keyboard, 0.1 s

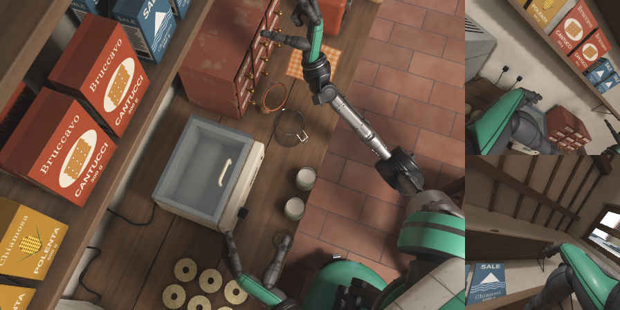R 40 787 625, -82 -43 37, 56 -73 39, 96, tips 15 -12 123, 24 105 124, 6 106 125, -10 40 67, -21 39 60. L -24 893 152, 9 17 98, 99 -5 -9, 96, tips 15 12 123, 21 -106 124, 4 -106 125, -13 -107 122, -28 -104 102. Camera 1305, -8 93 35, 100 8 0

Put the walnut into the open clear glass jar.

R> a1 f25 w8 k1 q4 l6
